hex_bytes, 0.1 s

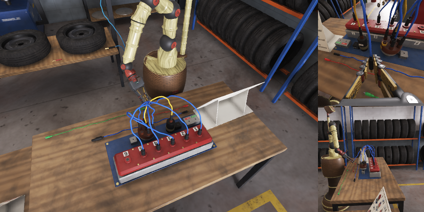R -67 907 823, 49 66 -57, -77 0 -64, 14. Base. Camera 1059, 1 75 66, 100 -1 0

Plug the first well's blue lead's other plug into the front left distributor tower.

86780080C77692583FFFB800800800
